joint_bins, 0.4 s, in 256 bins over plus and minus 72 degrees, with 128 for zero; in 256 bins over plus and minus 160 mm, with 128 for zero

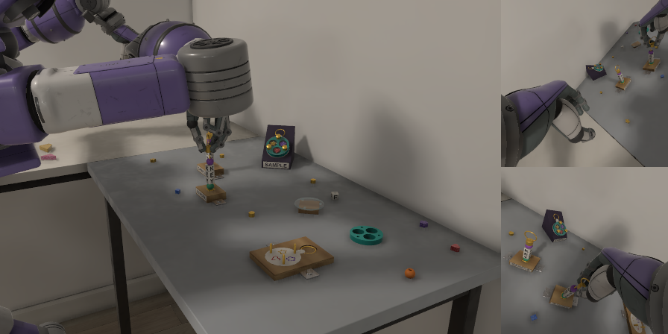R joints 132 29 -89 124 63 -101 104, 477 -35 917, 0 -1 -100, 98 -20 0, 6, tips 15 36 125, 24 57 126, 7 56 125, -10 42 56. L joints 120 87 -59 120 96 -76 11, 449 320 1000, 0 0 -100, -92 39 0, 36, tips 15 -21 125, 24 -72 125, 6 -72 125, -10 -40 66. Torso joints 301. Base. Camera 98 -922 1214, 45 83 -34, 88 -47 0

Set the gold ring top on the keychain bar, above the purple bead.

128 128 128 128 127 129 128 0 128 128 128 128 128 128 128 128 128 128 128 128 128 128 128 128 128 128 128 97 128 128 128 128 128 128 128 128 128 128 128 128 128 128 128 128
